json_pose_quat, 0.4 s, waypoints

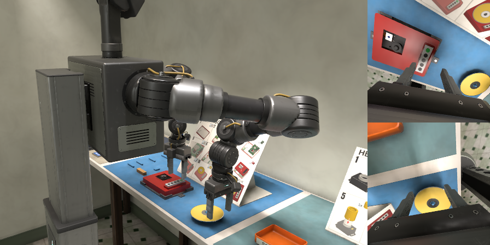R 325 -205 55, 0 5 -100, -100 -9 0, 76. L 328 70 92, 0 0 -100, 26 -97 0, 63. Base. Camera -322 -976 622, 53 81 -25, 84 -54 1
{"right": {"position": [0.325, -0.205, 0.055], "rotation": [0.019, -0.739, 0.674, 0.019], "gripper": 0.076}, "left": {"position": [0.328, 0.070, 0.092], "rotation": [0.001, 0.992, 0.129, -0.002], "gripper": 0.063}, "base": [0.000, 0.000, 0.000]}

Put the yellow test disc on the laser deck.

{"right": {"position": [0.326, -0.205, 0.054]}, "left": {"position": [0.322, -0.003, 0.098], "rotation": [0.005, 0.895, 0.446, -0.012], "gripper": 0.076}}
